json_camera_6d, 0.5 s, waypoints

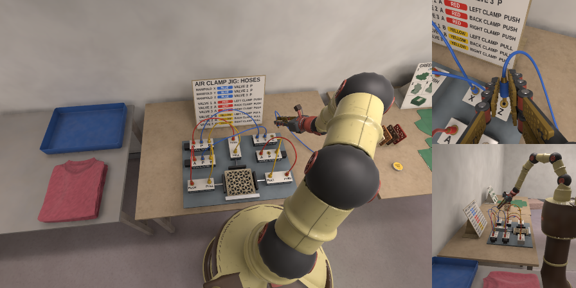R 342 -122 1136, -37 -16 92, 86 -44 27, 15. Base. Camera 1111, 0 -51 -86
{"arm": {"position": [0.342, -0.122, 1.136], "rotation": [-0.360, -0.884, -0.298, 0.856, -0.440, 0.271], "gripper": 0.015}, "base": [0.000, 0.000, 0.000]}

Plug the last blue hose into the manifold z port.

{"arm": {"position": [0.325, -0.098, 1.209], "rotation": [-0.352, -0.877, -0.328, 0.856, -0.443, 0.265], "gripper": 0.000}, "base": [0.000, 0.000, 0.000]}
